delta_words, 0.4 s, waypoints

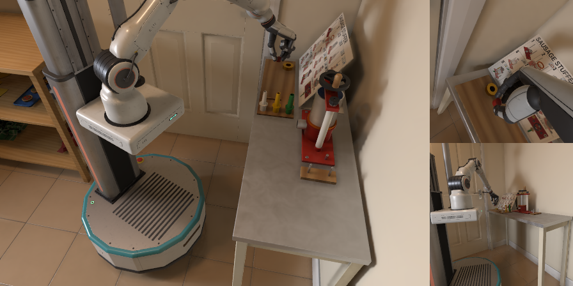R 305 760 1324, 3 99 -9, 96 -1 29, 16, tips 21 48 176, 34 87 179, 8 83 177, -15 60 81, -31 59 73. Base. Camera 1594, -1 71 70, 100 1 0

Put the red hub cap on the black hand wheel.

R right 24 up 47 near 84 tipnear 1 cw 7 close 16t502509497i499493498m500497499r500500500l501500501 B500500500
